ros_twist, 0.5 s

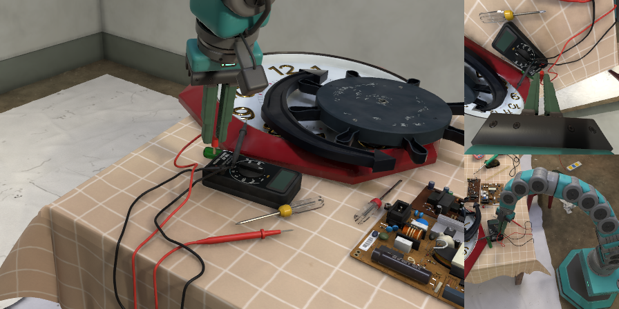R 644 -138 82, 19 22 -96, -78 63 -1, 7. Camera 155 -495 403, 72 48 -50, 58 -82 4

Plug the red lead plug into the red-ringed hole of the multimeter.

twist: {linear: {x: 0.003, y: 0.008, z: -0.019}, angular: {x: 0.00, y: 0.01, z: -0.04}}
gripper: {position: 0.000}
